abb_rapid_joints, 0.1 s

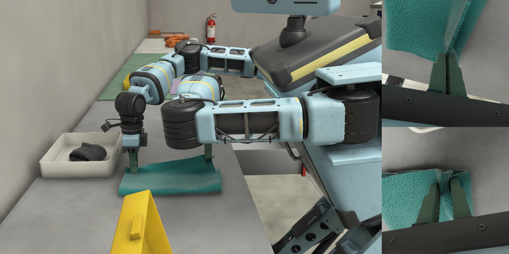R joints 125 19 -114 82 101 -67 57, 563 -91 829, 0 4 -100, 4 -100 -4, 17. L joints 112 -5 -90 102 -94 98 -69, 330 -90 878, 0 10 -99, 5 -99 -10, 2. Torso joints 384. Base. Camera 377 920 1330, 1 -94 -34, -100 0 -1
T_ROB_R: MoveAbsJ [125.5,18.8,-114.3,81.8,101.2,-67.3,57.1], vmax, fine, tool0;
T_ROB_R: g_MoveTo 16.9;
T_ROB_L: MoveAbsJ [112.1,-5.4,-89.8,102.3,-94.3,97.6,-69.4], vmax, fine, tool0;
T_ROB_L: g_MoveTo 2.3;
Set_torso [383.9];
Set_base [0.0,0.0,0.0];

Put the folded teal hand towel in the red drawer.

T_ROB_R: MoveAbsJ [125.7,18.9,-114.2,81.9,101.3,-67.5,57.1], vmax, fine, tool0;
T_ROB_L: g_MoveTo 0.0;
Set_base [-0.1,-0.1,0.0];
